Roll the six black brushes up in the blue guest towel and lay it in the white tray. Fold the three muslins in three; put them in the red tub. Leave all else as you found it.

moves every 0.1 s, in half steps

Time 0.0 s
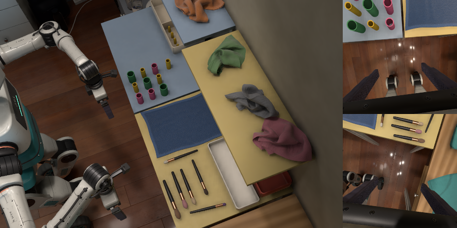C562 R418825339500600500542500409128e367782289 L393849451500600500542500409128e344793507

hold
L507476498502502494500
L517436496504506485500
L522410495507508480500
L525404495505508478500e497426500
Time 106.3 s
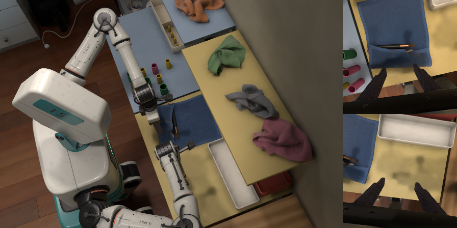C562 R475852371513599505534500406090e485764298 L449860431507600503525501403080e413758488

hold
hold
hold
hold
hold
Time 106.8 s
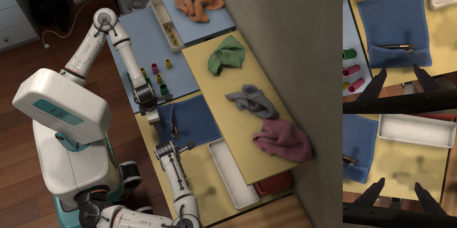C562 R475852371513599505534500406090e485764298 L449860431507600503526501403080e413758488

hold
hold
hold
hold
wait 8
L507492529500502503494
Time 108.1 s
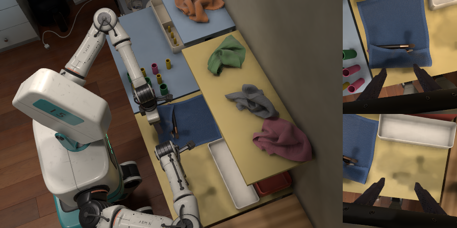C562 R475852371513599505534500406090e485764298 L449859432507600503525501403080e413758488

L513486561503504505500
L515486575505506507500
L515490575505506507500
L516494574506504508500e475522523
L517498575508504506500e480524520
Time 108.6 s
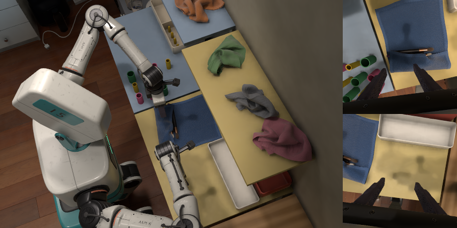C562 R475852371513599505534500406090e485764298 L453856450501600506521505402080e403761495

L517508572506504505500
L517516570
L517532564502500501494e484536518
L516544555e491544516
L510546532501500498494
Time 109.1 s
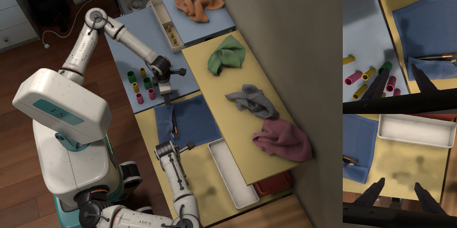C562 R475852371513599505534500406090e485764298 L458864469498600508519508402062e399769499

L505540510
L499548502500500500494
L499566502
L495582503494500500494e505544507
L503506505499500502500e500500500
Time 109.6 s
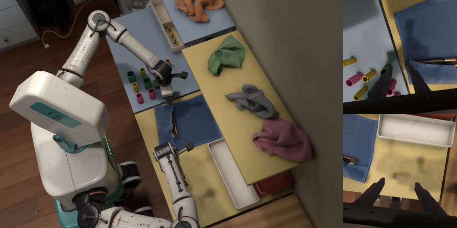C562 R474852370513599505534501406090e485764298 L459865468499599514520514403050e403771498

L501506508496500502506
hold
hold
hold
hold
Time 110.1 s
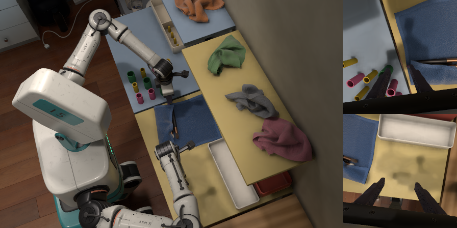C562 R475852371513599505534500406090e485764298 L460865469498599513520513403056e403770498

hold
L497500497497500500460
L497498497497500500460
L498500499498500499460
L498500499
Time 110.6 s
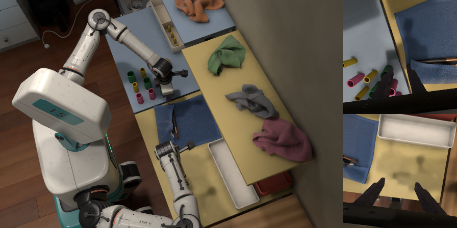C562 R475852371513599505534500406090e485764298 L460865469498599512519512403029e402770499

L498502499498500499460
hold
hold
hold
hold
